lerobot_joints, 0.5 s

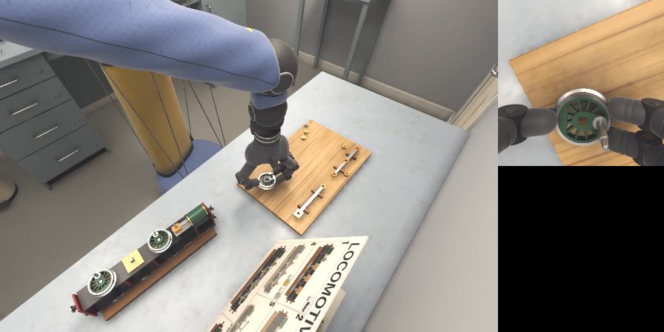R joints 88 57 -116 103 -63 -7 91, 686 -425 42, 1 0 -100, 72 69 1, 42, tips 0 -32 159, 15 32 160, -15 32 160. Torso joints 919. Camera 819 -808 633, -27 55 -79, 92 39 -3
{"j1.pos": 88.1, "j2.pos": 56.8, "j3.pos": -115.6, "j4.pos": 102.8, "j5.pos": -63.1, "j6.pos": -7.5, "j7.pos": 90.8, "grip.pos": 27, "thumb_x.pos": 0.0, "thumb_y.pos": -32.2, "thumb_z.pos": 159.0, "index_x.pos": 15.2, "index_y.pos": 31.9, "index_z.pos": 160.0, "middle_x.pos": -15.2, "middle_y.pos": 31.9, "middle_z.pos": 160.2, "t1.pos": 919.2}

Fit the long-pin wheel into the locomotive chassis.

{"j1.pos": 89.0, "j2.pos": 57.7, "j3.pos": -115.2, "j4.pos": 104.0, "j5.pos": -64.3, "j6.pos": -7.2, "j7.pos": 90.8, "grip.pos": 18, "thumb_x.pos": 0.0, "thumb_y.pos": -11.8, "thumb_z.pos": 148.7, "index_x.pos": 15.2, "index_y.pos": 15.8, "index_z.pos": 153.0, "middle_x.pos": -15.2, "middle_y.pos": 14.9, "middle_z.pos": 153.2, "t1.pos": 919.3}
